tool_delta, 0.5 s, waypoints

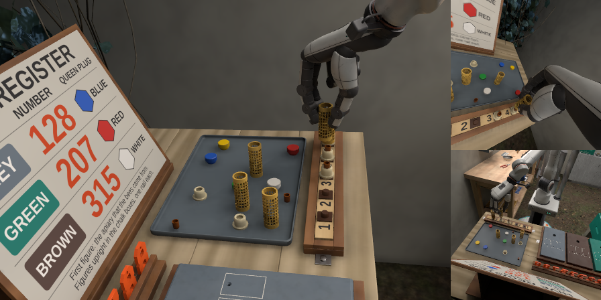R 152 376 751, -4 100 2, -59 -4 81, 14, tips 21 50 176, 34 85 178, 8 85 177, -14 60 80, -31 59 72. Camera 498, -5 50 87, 100 9 0

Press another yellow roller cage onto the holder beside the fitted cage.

R493497522500499500487t503530489i497484494m500486494r500500500l501500500
